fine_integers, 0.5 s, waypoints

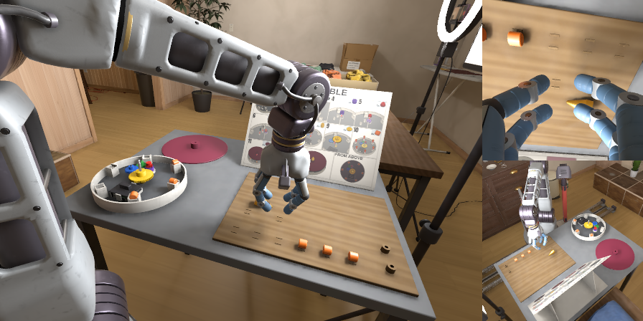R 652 -154 842, 13 6 -99, -43 90 0, 25, tips 19 -21 147, 18 20 147, -18 20 146, -18 -20 146. Base. Camera 246 -306 1168, 75 47 -48, 55 -83 5
65176,-15402,84164,-6547,29249,499,2520,1871,-2077,14664,1842,2043,14666,-1843,2041,14618,-1842,-1999,14646,0,0,0

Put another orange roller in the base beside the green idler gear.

64619,-22425,81013,-4225,29650,272,2557,1871,-2060,14660,1842,2033,14671,-1842,2052,14613,-1842,-2008,14641,3,-19,1
